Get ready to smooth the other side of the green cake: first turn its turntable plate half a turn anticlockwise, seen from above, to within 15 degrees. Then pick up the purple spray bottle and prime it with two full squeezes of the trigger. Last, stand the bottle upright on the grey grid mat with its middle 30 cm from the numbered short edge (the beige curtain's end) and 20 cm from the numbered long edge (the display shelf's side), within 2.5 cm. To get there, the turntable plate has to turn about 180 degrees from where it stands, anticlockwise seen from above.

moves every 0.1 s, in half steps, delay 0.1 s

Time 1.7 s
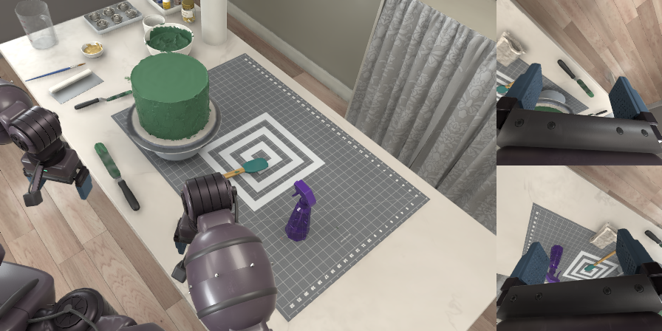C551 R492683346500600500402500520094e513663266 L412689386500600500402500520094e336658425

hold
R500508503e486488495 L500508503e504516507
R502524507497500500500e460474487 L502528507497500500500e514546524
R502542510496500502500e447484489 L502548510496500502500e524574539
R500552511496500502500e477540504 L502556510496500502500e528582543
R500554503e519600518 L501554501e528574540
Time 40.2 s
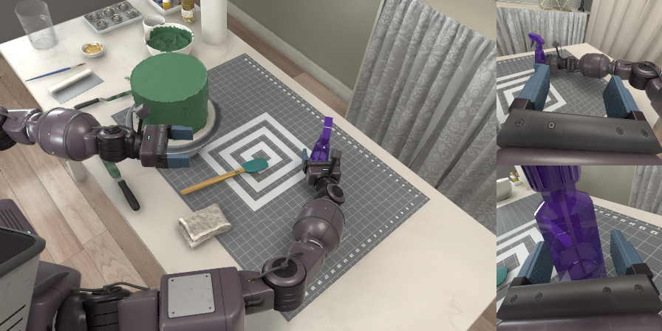C551 R569747467495507600600500505086e533720347 L478690418600500498498501400075e349703442

R498498496
R502498474
R504494449
R506484423
R504474414
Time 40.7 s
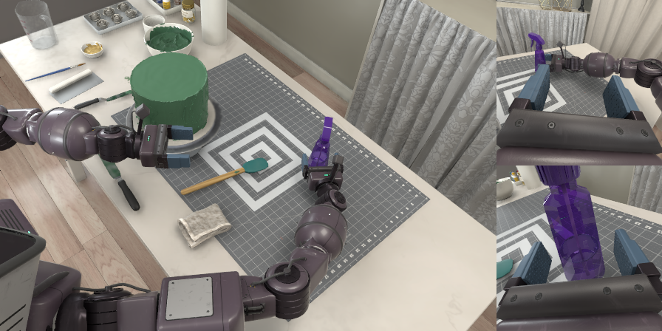C551 R570746460495507600600500505088e534717342 L478690418600500498498501400075e349703442

R503464415
R502454425
R502454445
R502460463
R502478480500498500500
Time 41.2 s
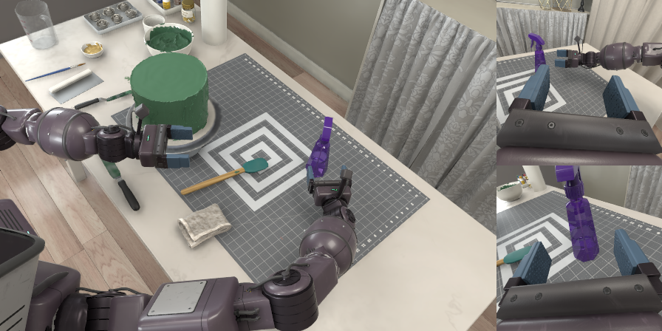C551 R571736440495508600600500505088e533695328 L478690418600500498498501400075e349703442

hold
hold
hold
hold
hold
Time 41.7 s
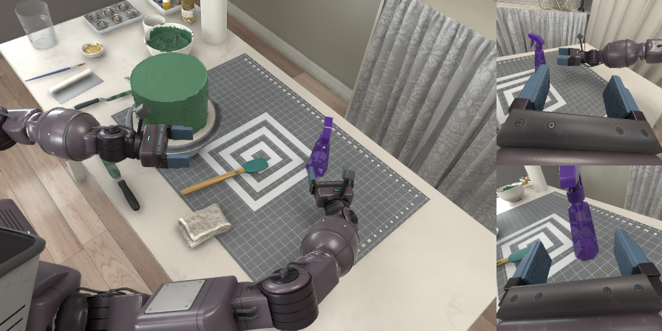C551 R571734439494507600600500506088e532692327 L478690418600500498498501400075e349703442

hold
hold
R500500500
hold
hold
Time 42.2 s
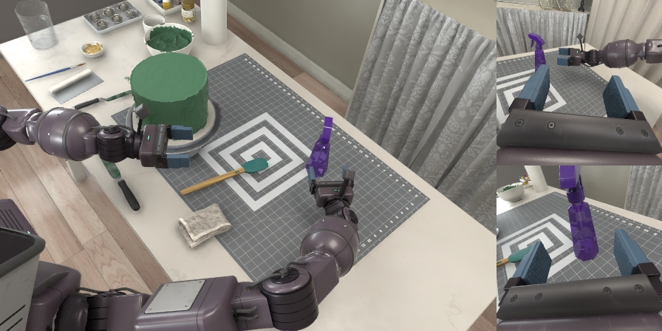C551 R571734439494507600600500506088e532692327 L478690418600500499499501400075e349703442

hold
hold
hold
hold
hold
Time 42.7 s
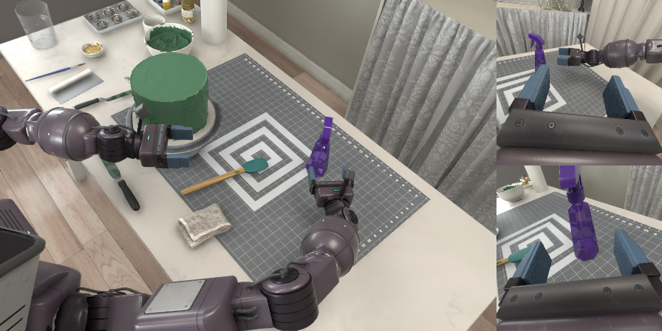C551 R571734439494507600600500506088e532692327 L478690418600500498498501400075e349703442

done
